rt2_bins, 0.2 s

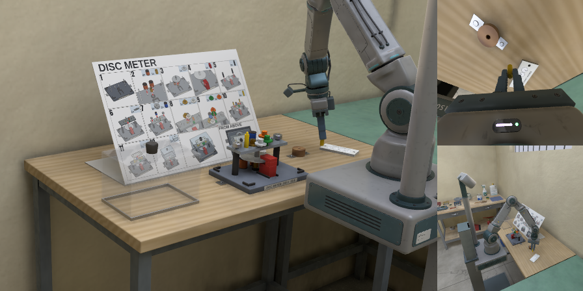R 446 -149 60, -14 -15 -98, 71 -70 0, 11. Base. Camera -815 1323 631, 73 -61 -31, -63 -78 5

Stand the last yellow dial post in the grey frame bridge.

0 126 142 155 128 128 139 236 128 128 128
